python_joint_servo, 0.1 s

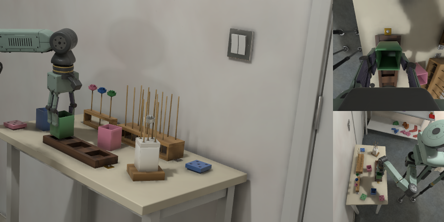R joints -83 100 73 133 76 96 36, 561 96 92, 6 7 -100, 100 2 7, 55. Torso joints 619. Base. Camera -317 -1263 520, 68 69 -23, 72 -68 8
arm.servo_j([-1.444, 1.752, 1.268, 2.329, 1.326, 1.677, 0.633])
arm.gripper.move(0.055)
torso.move(0.619)
base.move(0.000, 0.000, 0.000)

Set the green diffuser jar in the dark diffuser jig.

arm.servo_j([-1.443, 1.751, 1.274, 2.331, 1.331, 1.674, 0.631])
arm.gripper.move(0.046)
